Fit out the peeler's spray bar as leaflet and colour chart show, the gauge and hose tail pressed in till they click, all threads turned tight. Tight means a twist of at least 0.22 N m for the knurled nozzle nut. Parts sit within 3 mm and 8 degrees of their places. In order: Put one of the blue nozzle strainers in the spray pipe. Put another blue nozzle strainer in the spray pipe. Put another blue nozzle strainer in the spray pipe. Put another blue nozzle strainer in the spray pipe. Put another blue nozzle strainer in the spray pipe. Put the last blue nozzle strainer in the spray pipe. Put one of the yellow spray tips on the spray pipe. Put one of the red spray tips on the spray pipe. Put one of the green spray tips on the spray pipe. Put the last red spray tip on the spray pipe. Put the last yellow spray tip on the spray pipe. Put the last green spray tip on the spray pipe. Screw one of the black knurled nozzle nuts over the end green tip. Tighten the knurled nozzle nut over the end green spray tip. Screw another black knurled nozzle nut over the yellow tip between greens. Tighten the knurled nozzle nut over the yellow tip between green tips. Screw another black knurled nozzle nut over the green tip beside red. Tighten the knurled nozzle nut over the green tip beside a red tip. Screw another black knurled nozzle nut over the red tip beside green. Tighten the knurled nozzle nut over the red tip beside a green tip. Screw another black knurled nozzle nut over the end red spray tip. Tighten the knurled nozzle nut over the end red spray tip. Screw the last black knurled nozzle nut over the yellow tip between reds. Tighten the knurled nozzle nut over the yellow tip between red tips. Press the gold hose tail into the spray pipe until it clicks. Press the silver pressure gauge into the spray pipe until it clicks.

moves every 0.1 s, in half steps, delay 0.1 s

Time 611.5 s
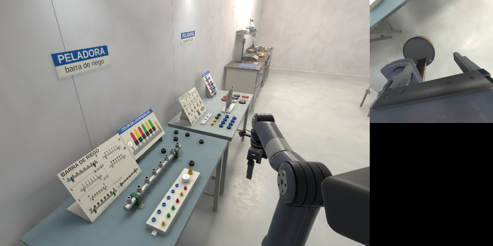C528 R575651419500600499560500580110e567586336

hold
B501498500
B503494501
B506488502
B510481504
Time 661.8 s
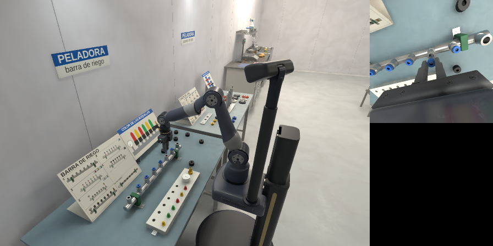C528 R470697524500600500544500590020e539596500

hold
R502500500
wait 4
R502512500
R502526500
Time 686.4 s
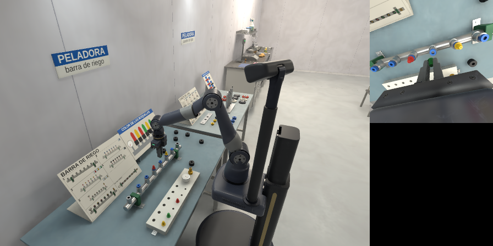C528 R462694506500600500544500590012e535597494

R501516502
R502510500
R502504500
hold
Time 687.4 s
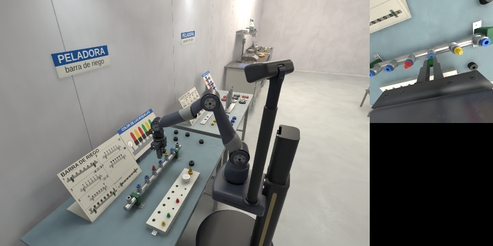C528 R461698507500600500544500590012e534598494

R502522500
R502518500
R502512500
R502506500
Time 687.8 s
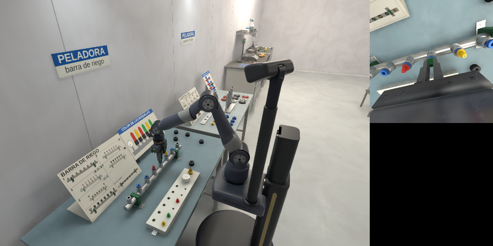C528 R461703507500600500544500590012e532599494

hold
hold
R502498500500500500516
hold
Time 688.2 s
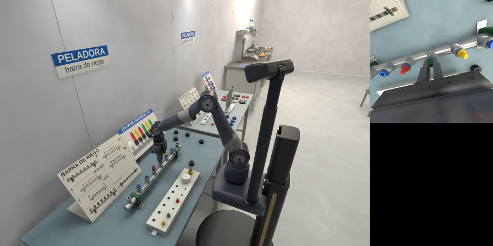C528 R461704507500600500544500590012e531599494

hold
hold
R502496500
R502478500
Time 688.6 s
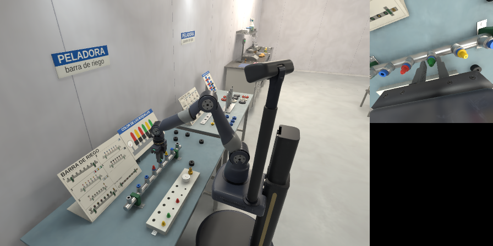C528 R461704507500600500544500590028e531599494

R503460497
R510464484
R519480466
R529500441
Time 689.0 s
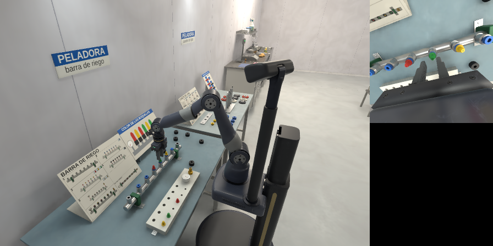C528 R463698503500600500544500590028e536597492

R539514419
R545520404
R545520402
R547522403
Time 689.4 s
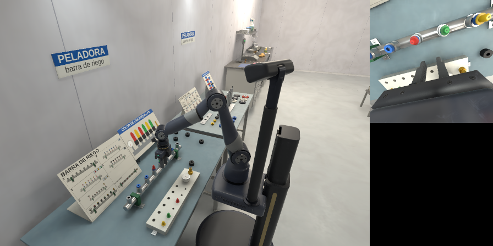C528 R470701486500600501544499590028e539594487

R547522403
R545522402498500500500
R546522400
R547522404
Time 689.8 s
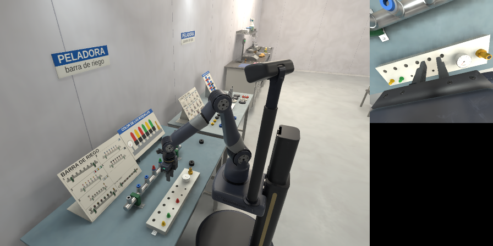C528 R480706465500600501544499590028e543593479

R544522406
R536524422
R529526441
R516526471
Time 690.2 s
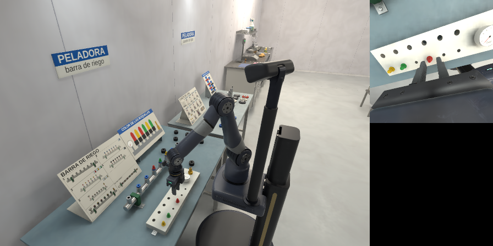C528 R489712445500600501544499590028e544594470

R507524489
R502518500
R500508502
R500504502
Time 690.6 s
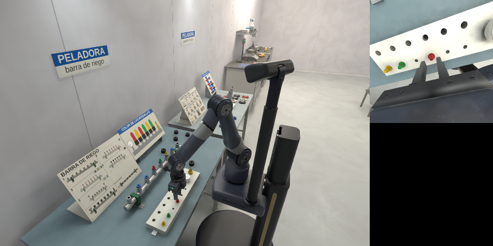C528 R489716443500600500544500590028e542595468

hold
R502500500
hold
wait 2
R501512502
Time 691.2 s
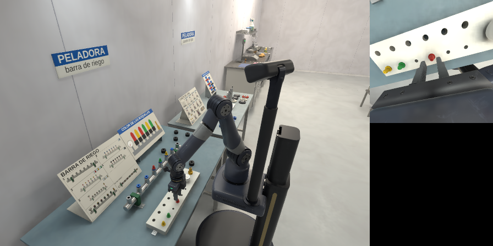C528 R489716443500600500544500590028e541596468

R501524502
R501528502
R503522503
R503516503
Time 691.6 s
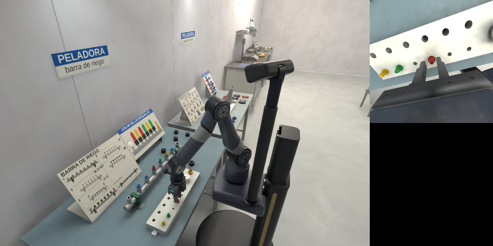C528 R489721443500600500544500590028e539597467

R501510502
hold
hold
R502498500500500500481
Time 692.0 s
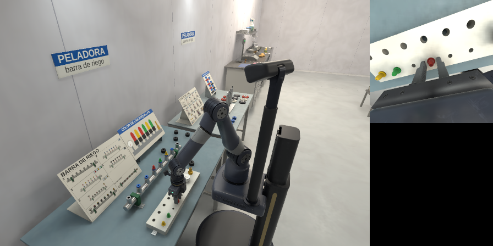C528 R490723444500600500544500590028e537598466

hold
hold
hold
R500496500
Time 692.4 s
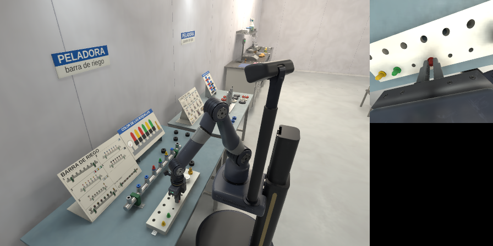C528 R490723444500600500544500590012e537598466

R500476502
R498452501500500500496
R486426505
R471412509
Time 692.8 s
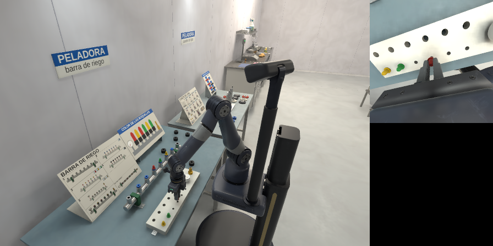C528 R489716444500600500544500590012e540596468

R445416515
R423434520
R406456522
R397470526
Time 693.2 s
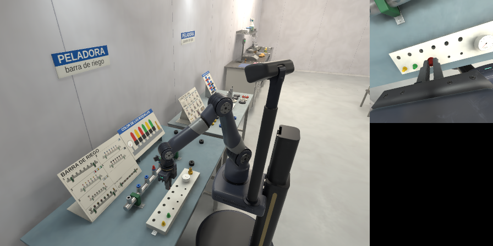C528 R475700447500600500544500590012e542594472

R394478527
R394480527
R397480526
R401482525
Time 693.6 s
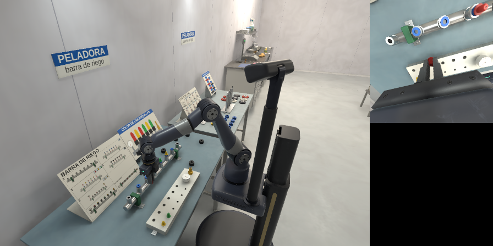C528 R449694453501600500544499590012e525604472

R423492520
R445502515
R471512507
R491518504
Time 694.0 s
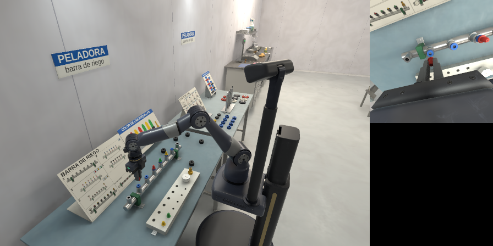C528 R437694456501600500544499590012e517611473

R502514500
R502510500
hold
hold
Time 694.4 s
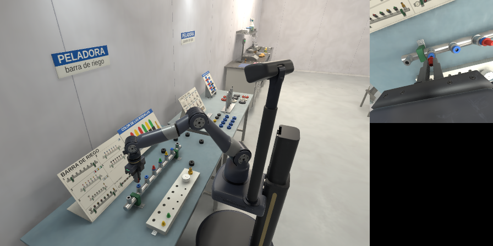C528 R436697456500600500544500590012e515613472

R504498501
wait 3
R502508500
R502518500
R504522501
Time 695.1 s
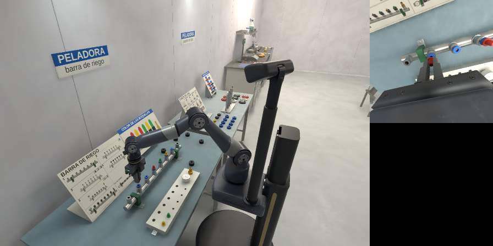C528 R436698456500600500544500590012e515613472

R504522501
R504516501
R502512500
hold
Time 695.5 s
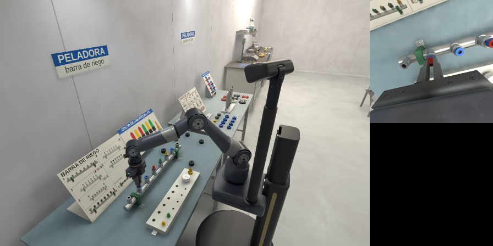C528 R436703456500600500544500590012e513614472

hold
hold
R502498500500500500516
hold
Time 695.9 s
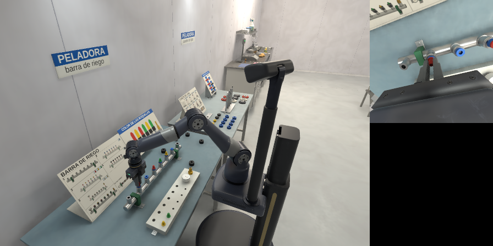C528 R436704456500600500544500590012e513614472

hold
hold
R501488502
R504466501
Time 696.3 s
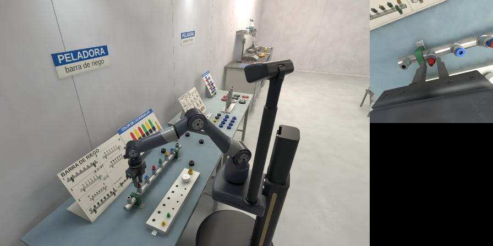C528 R436704456500600501544499590028e513614472

R510460494
R519472480
R535492459
R553510437
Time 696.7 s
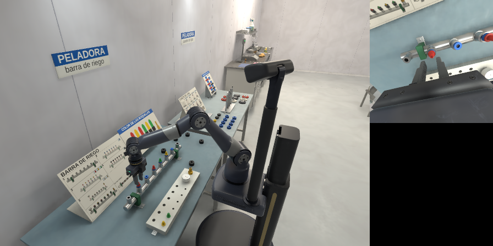C528 R439698453500600500544499590028e516612472

R565520421
R568526416
R568526416
R571526415498500500500
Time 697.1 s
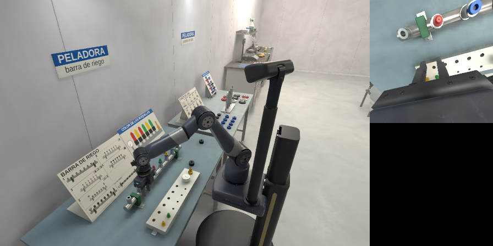C528 R454703433500600501544499590028e524608463

R571524415
R570526417
R564528425
R552528439
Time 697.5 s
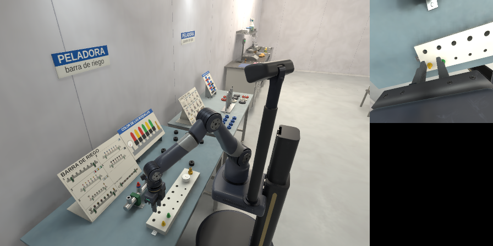C528 R467709417500600500544500590028e528607457

R534528461
R517528482
R505520497
R502512500
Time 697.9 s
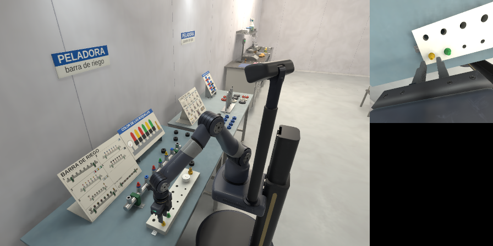C528 R473715410500600500544500590028e529609451

R502506500
R501504502
hold
hold
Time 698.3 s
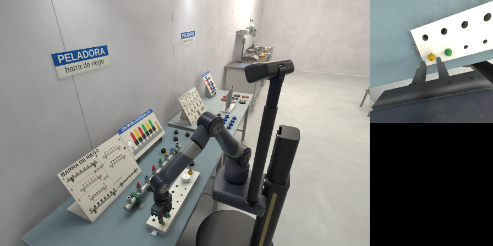C528 R473716410500600500544500590028e529609450

R500498500
hold
hold
R501512502
R501524502
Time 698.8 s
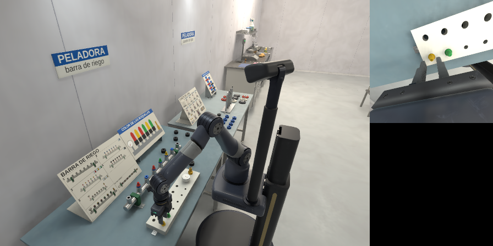C528 R473717410500600500544500590028e529609450

R501526502
R502522500
R502516500
R501510502
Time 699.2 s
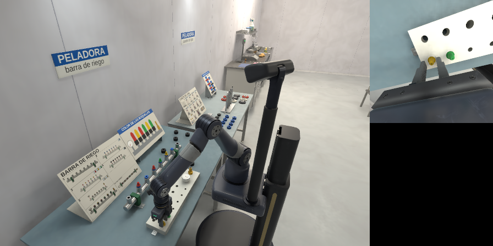C528 R473722410500600500544500590028e527612449

hold
hold
R500498500500500500481
hold
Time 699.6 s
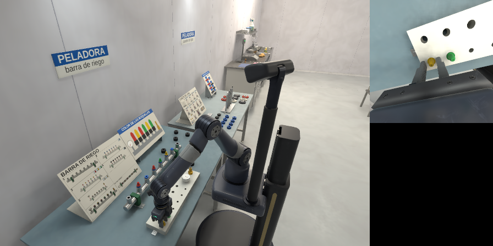C528 R473723410500600500544500590028e526612449

R502500500
hold
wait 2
R501496502500500500496
R501476502
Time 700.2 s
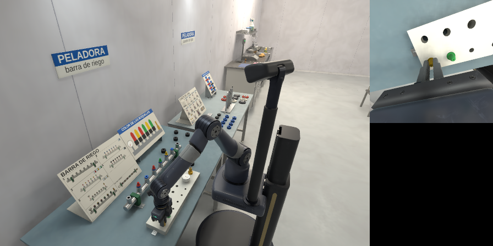C528 R473723410500600500544500590012e526612449

R499452506
R494424517
R487410534
R475418558
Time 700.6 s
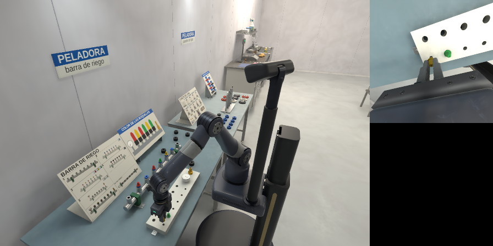C528 R472714411500600500544500590012e530608452

R466438578
R460458593
R459474599
R456482602
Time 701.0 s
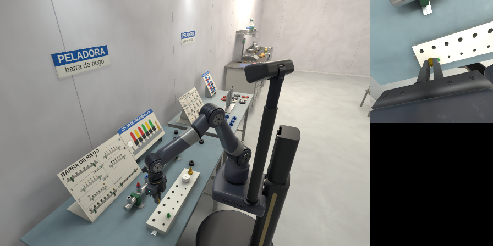C528 R465700427500600500544500590012e532603462

R455482604
R455482604
R455484604
R456486600
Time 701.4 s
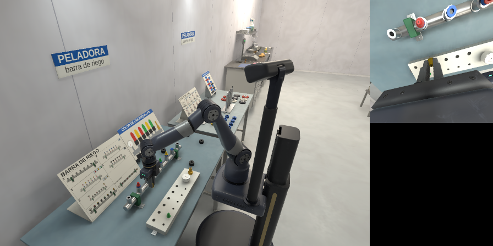C528 R455696449501600500544500590012e529602471

R457484598501500502500
R467492582
R477502560
R488514532
